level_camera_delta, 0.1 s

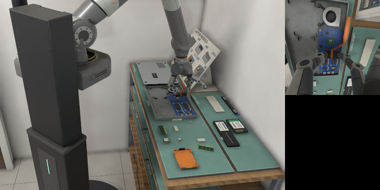R 244 740 1312, 11 99 5, 98 -12 18, 31, tips 0 -28 180, 30 126 155, 0 27 183, -30 126 155. Base. Camera 837, 2 51 86, 100 -5 0

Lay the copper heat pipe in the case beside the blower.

R493516536496499510485t500507498i500500500m500489497r500500501 B500500500
